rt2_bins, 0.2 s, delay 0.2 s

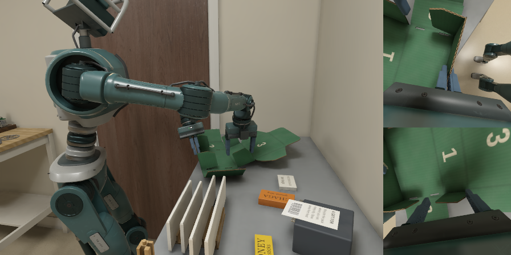R 564 -61 75, 4 23 -97, 100 -6 3, 86. L 413 55 43, 15 -42 -89, -98 3 -18, 4. Base. Camera 219 -963 434, 16 95 -26, 98 -18 -4

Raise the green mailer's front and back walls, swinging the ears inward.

0 111 130 132 113 128 128 60 128 128 128 128 129 128 254 128 128 128
